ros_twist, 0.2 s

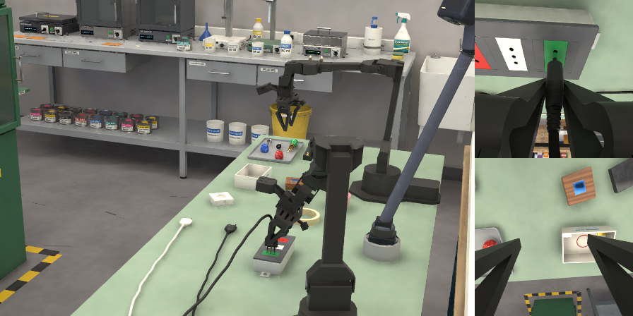R 396 -470 200, 1 -2 -100, 5 100 -2, 66. L 268 190 83, 50 1 -87, 0 100 1, 13. Camera -146 1775 860, 29 -90 -32, -95 -31 2

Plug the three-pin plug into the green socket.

right_twist: {linear: {x: 0.000, y: 0.000, z: 0.000}, angular: {x: 0.00, y: 0.00, z: 0.00}}
right_gripper: {position: 0.066}
left_twist: {linear: {x: -0.002, y: -0.002, z: -0.017}, angular: {x: 0.01, y: -0.02, z: -0.03}}
left_gripper: {position: 0.008}
